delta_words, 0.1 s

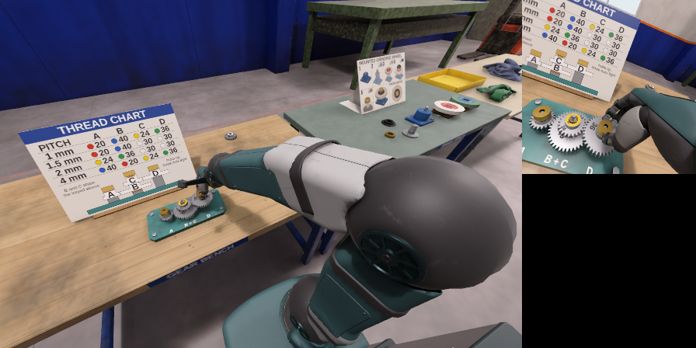R -199 488 410, -34 94 -9, -28 0 96, 15, tips 5 34 122, 21 65 125, 3 63 126. Base. Camera 1447, 0 70 72, 100 0 0

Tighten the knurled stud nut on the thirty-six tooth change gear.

R left 2 tipnear 1 cw 4 tipleft 4 close 15t525531485i499481493m502485494 B500500500
